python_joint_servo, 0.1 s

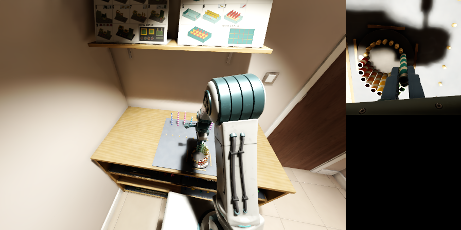R joints -31 25 -21 121 14 37 78, 471 93 929, 0 0 -100, 98 20 0, 12. Torso joints 531. Base. Camera 6 167 1550, 73 15 -66, 20 -98 0
arm.servo_j([-0.540, 0.433, -0.373, 2.108, 0.251, 0.642, 1.367])
arm.gripper.move(0.012)
torso.move(0.531)
base.move(0.000, 0.000, 0.000)

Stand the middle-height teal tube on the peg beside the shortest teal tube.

arm.servo_j([-0.535, 0.443, -0.368, 2.111, 0.258, 0.630, 1.362])
arm.gripper.move(0.010)
